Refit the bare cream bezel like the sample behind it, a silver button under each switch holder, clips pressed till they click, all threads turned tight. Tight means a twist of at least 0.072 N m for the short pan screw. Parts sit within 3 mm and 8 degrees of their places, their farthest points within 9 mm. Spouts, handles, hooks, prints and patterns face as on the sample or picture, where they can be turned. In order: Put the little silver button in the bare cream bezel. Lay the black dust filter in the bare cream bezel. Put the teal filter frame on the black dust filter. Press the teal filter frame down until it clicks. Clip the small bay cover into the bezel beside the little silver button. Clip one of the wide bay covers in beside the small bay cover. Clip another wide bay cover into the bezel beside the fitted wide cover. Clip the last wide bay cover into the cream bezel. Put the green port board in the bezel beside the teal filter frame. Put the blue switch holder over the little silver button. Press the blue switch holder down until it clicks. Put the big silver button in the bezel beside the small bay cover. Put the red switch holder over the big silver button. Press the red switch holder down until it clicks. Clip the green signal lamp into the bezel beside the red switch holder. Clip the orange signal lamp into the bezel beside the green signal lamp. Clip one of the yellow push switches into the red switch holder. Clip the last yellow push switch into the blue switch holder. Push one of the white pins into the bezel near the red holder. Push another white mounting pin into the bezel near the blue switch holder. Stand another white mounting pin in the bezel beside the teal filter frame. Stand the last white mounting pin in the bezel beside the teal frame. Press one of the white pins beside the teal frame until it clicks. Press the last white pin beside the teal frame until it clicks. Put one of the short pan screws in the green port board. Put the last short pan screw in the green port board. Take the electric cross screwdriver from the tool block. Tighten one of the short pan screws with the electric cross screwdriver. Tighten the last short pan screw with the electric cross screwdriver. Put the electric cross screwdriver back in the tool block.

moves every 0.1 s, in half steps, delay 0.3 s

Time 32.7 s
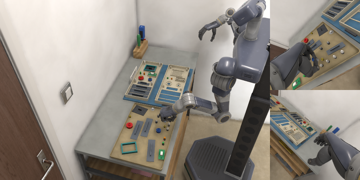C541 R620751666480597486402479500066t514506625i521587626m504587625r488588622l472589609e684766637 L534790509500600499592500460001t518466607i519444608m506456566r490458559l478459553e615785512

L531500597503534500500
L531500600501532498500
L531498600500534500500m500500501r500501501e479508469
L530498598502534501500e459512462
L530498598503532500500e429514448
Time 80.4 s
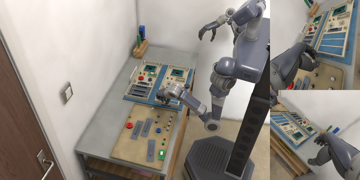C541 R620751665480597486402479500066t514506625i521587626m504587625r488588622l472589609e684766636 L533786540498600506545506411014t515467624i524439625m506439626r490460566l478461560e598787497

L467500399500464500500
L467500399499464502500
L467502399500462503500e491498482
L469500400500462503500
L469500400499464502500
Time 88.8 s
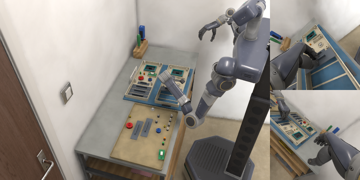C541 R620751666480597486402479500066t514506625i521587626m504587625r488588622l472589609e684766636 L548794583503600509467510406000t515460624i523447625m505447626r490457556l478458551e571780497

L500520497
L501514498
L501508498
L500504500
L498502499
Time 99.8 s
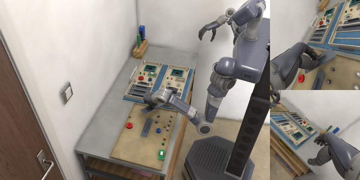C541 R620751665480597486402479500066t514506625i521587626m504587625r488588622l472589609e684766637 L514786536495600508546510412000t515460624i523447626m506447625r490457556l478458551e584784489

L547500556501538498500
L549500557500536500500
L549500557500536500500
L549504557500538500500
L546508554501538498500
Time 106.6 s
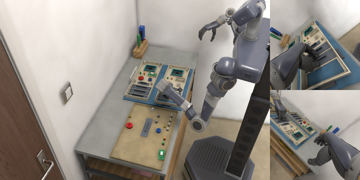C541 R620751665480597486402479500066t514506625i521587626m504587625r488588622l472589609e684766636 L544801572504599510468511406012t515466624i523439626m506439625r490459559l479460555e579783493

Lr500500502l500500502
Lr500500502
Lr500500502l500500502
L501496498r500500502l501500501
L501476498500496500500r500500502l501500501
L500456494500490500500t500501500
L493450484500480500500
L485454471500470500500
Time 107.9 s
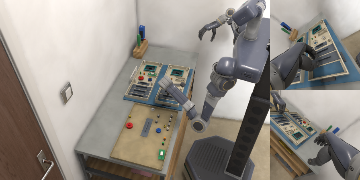C541 R620751666480597486402479500066t514506625i521587626m504587625r488588622l472589609e684766636 L541789567501599511489511401014t514468625i523439626m506439625r490459566l479461560e581783493

L467496443498464499500
L467500443500464500500
L467500443499464502500
L468500444499464502500
L467498443500464500500
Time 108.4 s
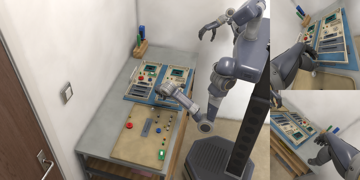C541 R620751665480597486402479500066t514506625i521587626m504587625r488588622l472589609e684766636 L531787552498599511523511403014t514468625i523439626m506439625r490459566l479461560e588785493

L466500445500464500500
L466500445499464502500
L467500443497464500500
L468500444500464500500
L467502443500464500500
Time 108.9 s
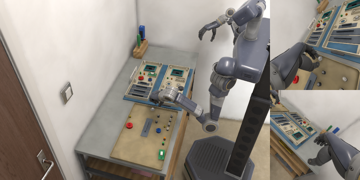C541 R620751665480597486402479500066t514506625i521587626m504587625r488588622l472589609e684766636 L522787538495599510554511417014t514468625i523439626m506439625r490459566l479461560e594786495

L467504443500464500500
L467508446500464500500
L467512446500464500500e502500494
L470518449497466500500
L473526454497468500500
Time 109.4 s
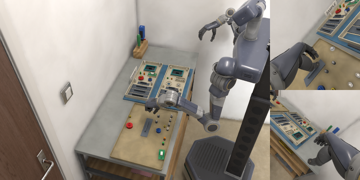C541 R620751665480597486402479500066t514506625i521587626m504587625r488588622l472589609e684766636 L512787522492599507579510440014t514468625i523439626m506439625r490459566l479461560e595786495

L482536466500474500500
L490538478500484500500
L496524489499492502500
L498508496
hold
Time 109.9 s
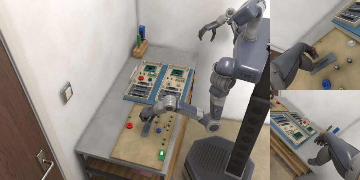C541 R620751665480597486402479500066t514506625i521587626m504587625r488588622l472589609e684766636 L504793510491600504594510466014t514468625i523439626m506439625r490459566l479461560e597787496

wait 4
L503498500
hold
hold
hold
L501514498
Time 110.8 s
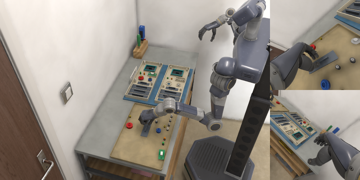C541 R620751665480597486402479500066t514506625i521587626m504587625r488588622l472589609e684766636 L503796509490599503595510469014t514468625i523439626m506439625r490459566l479461560e599787497

L500526497
L500528497
L501524498
L501514498
hold
Lt501495500i500505500m500504500
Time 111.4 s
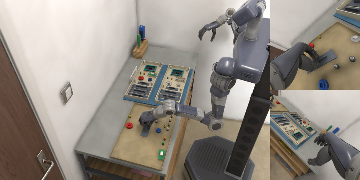C541 R620751665480597486402479500066t514506625i521587626m504587625r488588622l472589609e684766636 L503801509490599503595510469014t514468625i523439626m506439625r490459566l479461560e601787499

Lt501494500i500506500m500505500
Li500506500m500505500
Lt500494500i500507500m500505500
Lt500494500m500505500
L501502498t500498499i500503498m500501499
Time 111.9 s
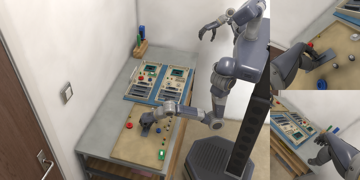C541 R620751665479597486402479500066t514506625i521587626m504587625r488588622l472589609e684766636 L504802509490599503595510469008t515465625i524443626m506442625r490459566l479461560e602787499

Lt501490496i498506497m500504497r500500499l500500499
Lt502481492i497510495m499507495r500500497l500500497
Lt503476490i497513495m499510495
L500498497t503478490r500500497l501500497
L500480497r500500497l501499498
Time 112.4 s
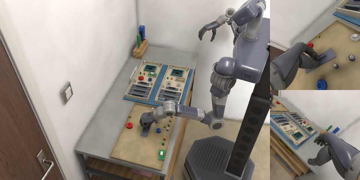C541 R620751665480597486402479500066t514506625i521587626m504587625r488588622l472589609e684766636 L503802509490599503595510469001t515462625i524446626m506446625r490459566l479461559e602787499

L501460498502502501500l501499498
L506446508500514500500i496512495r500500497l500500498
L513444516500526500500
L521454525501534498500t503478491r500500497l500500498
L527466533501538498500
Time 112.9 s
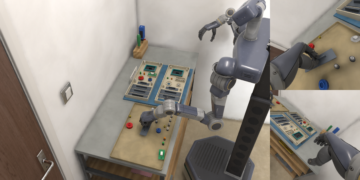C541 R620751665480597486402479500066t514506625i521587626m504587625r488588622l472589609e684766636 L503798509490599503594510469000t515460624i525448626m506446625r490460561l479460555e600787498

L529476540500538500500
L530482541500538500500r499499499l500499499
L532488543503538500500
L532492543503538500500
L532494543500536500500r500499499l500499499e492496488
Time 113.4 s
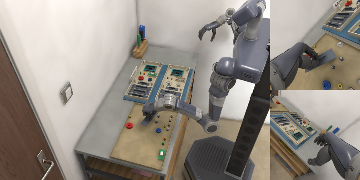C541 R620751665480597486402479500066t514506625i521587626m504587625r488588622l472589609e684766636 L509788517492600505581510442000t515460624i525447626m506446625r491460558l479460553e593786493

L534496544500536500500
L534500544500538500500
L532500546501538498500r500498499
L531498544501536498500
L532498543500538500500
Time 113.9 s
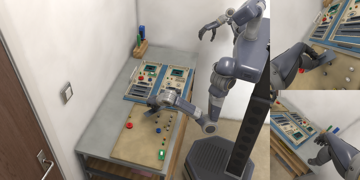C541 R620751665480597486402479500066t514506625i521587626m504587625r488588622l472589609e684766636 L518785529494599508556510418000t515460624i525447626m506446625r490458557l478458551e591785491

L534500544500538500500
L534502544503536500500
L534502544503536500500
L532502543500538500500
L532506543500538500500
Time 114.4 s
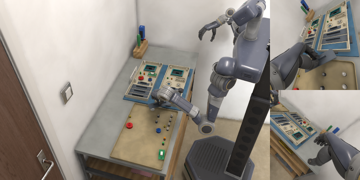C541 R620751665480597486402479500066t514506625i521587626m504587625r488588622l472589609e684766636 L527785542498600509523510403000t515460624i525447626m506446625r490457556l478458551e586784490

L532510543500536500500t504478491i496513494
L530514541500536500500
L527520539501534498500
L521530528503526500500
L516534519502518501500
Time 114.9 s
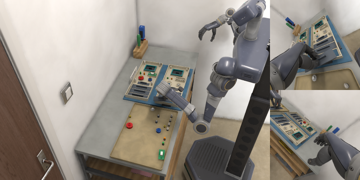C541 R620751665480597486402479500066t514506625i521587626m504587625r488588622l472589609e684766636 L536787554501600510488510401000t515460624i524448626m506446625r490457556l478458551e580783490

L509522508
L503508500500502500500
L500500497
hold
L501500498
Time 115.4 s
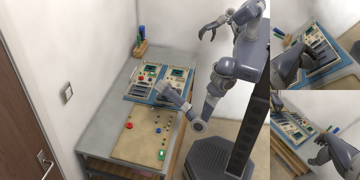C541 R620751665480597486402479500066t514506625i521587626m504587625r488588622l472589609e684766636 L541794562503600509467510406000t515460624i524448625m506446625r490457556l478458551e579782492

L501508498500492503500
L498518499500488503500
L500524497500492503500
L500524497
L500518497500498500500
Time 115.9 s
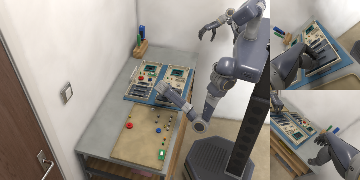C541 R620751665480597486402479500066t514506625i521587626m504587625r488588622l472589609e684766636 L540796562502600510471510405000t515460624i524448625m506446625r490457556l478458551e580783492

L501512498
L500506500
L499504502
L501502498
L502500494
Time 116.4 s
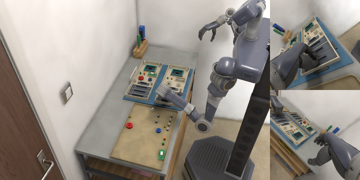C541 R620751665480597486402479500066t514506625i521587626m504587625r488588622l472589609e684766636 L540801562501600510473510404000t515460624i524448625m506446625r490457556l478458551e585784493

hold
L500500497
hold
hold
L500506497t506465481i494519491m499516491r500501501
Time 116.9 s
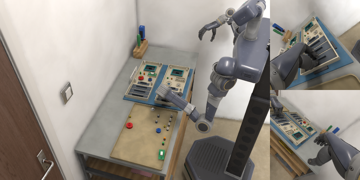C541 R620751666480597486402479500066t514506625i521587626m504587625r488588622l472589609e684766636 L540801562501600510473509404000t515460624i524448625m506446625r490457556l478458551e586785493

L500512497t510452465i492527484m498523484
L501518496t510451463i491528483m498524483
L501522496i491529483r499499500e507502495
L500522497t509452464i492528484m498525483e504502495
Lr500499499
hold
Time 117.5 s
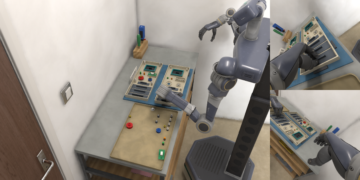C541 R620751665479597486402479500066t514506625i521587626m504587625r488588622l472589609e684766636 L540802561500599510473510404000t515458623i524447626m506446625r490458557l478458551e586785493

hold
L498508499
L500498500t506462477i494522489m498520489
L500496500t502485494i498508497m499507497
Lt500501500i500499500m500499500
Lt500501500i499498500m500498500
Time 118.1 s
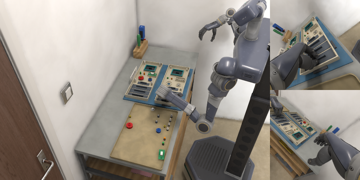C541 R620751665479597486402479500066t514506625i521587626m504587625r488588622l472589609e684766636 L540802561501600510473510404000t515458623i524447626m506446625r490457556l478458551e586785492

Lt500502500i500497500m500497500
Lt500502500i500496500m500496500
Lt500505500i500494500m500495500r500502503l500502504
Lt500505500m500497500r500501503l500501503
Lt500503500r500502506l501502506
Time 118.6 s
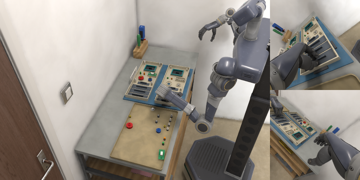C541 R620751665480597486402479500066t514506625i521587626m504587625r488588622l472589609e684766637 L540802562501600509473509404003t515462624i524445626m506443625r490457556l478458551e585785492

Lr500501503
Lt500502501l500500503
Lt500503501i500500499r500500502l500500502
hold
Lt500503501r500500502
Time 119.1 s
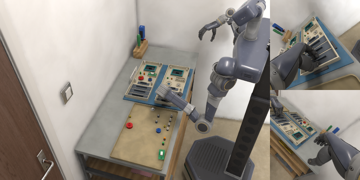C541 R620751666480597486402479500066t514506625i521587626m504587625r488588622l472589609e684766636 L540801562501600509473509404011t515465624i524439626m506439625r490459562l479461557e585784492

Lt500504501r500500502l501500501
L501496496
L501478496500498500500r500500502
L500456494500492500500t501507500i500497500m500497500r500501501
L497444479500482500500t500504500r500501501
L494444458500472500500t500501499m500497500
L492458438500466500500t500499500
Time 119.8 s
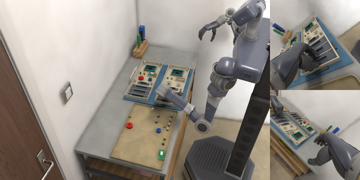C541 R620751666480597486402479500066t514506625i521587626m504587625r488588622l472589609e684766636 L540800561501600509474509404014t515468625i524439625m506439625r490459565l479461559e584784492

L491474424500464500500
L487486419498464499500
L487492419498464499500
L487496419498464499500
L487500419498466499500
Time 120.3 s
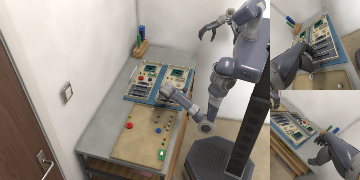C541 R620751665480597486402479500066t514506625i521587626m504587625r488588622l472589609e684766636 L538787549498600509499509400020t515471625i524436625m506436625r490460566l479461559e589785492

L487500419498466499500
L487500416498464499500
L487500416498464499500
L487500419500466500500
L487500419499466502500
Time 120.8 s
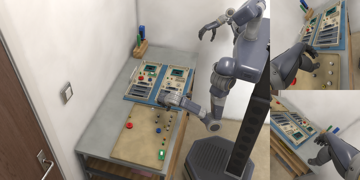C541 R620751665480597486402479500066t514506625i521587626m504587625r488588622l472589609e684766636 L534786527497600508532509406020t515471625i524436625m506436625r490460566l479461559e598787496

L486500417497464500500
L486500417498464499500
L487500419498464499500
L487500419498464499500
L487500419500466500500
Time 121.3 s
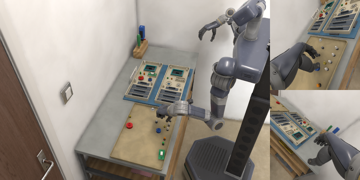C541 R620751665480597486402479500066t514506625i521587626m504587625r488588622l472589609e684766637 L530786505494600506562508422020t515471625i524436625m506436625r490460566l479461559e600787498

L486500417500466500500e494496479
L487502419498464499500e495496478
L487506419498464499500
L488510422500464500500
L488518424500464500500
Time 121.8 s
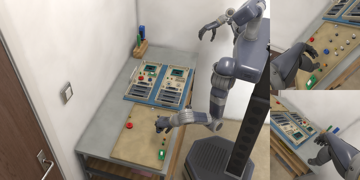C541 R620751665480597486402479500066t514506625i521587626m504587625r488588622l472589609e684766636 L526787483494600504584507447020t515471625i524436625m506436625r490460566l479461559e598786494

L488528430500468500500
L493538450498476499500
L497542469498484499500
L500528487
L501508496499498502500
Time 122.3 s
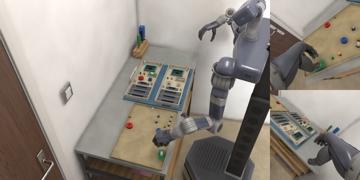C541 R620751665480597486402479500066t514506625i521587626m504587625r488588622l472589609e684766636 L522791462494600502597506477020t515471625i524436625m506436625r490460566l479461559e597786491

hold
hold
L500510500
L498520499
L498522499
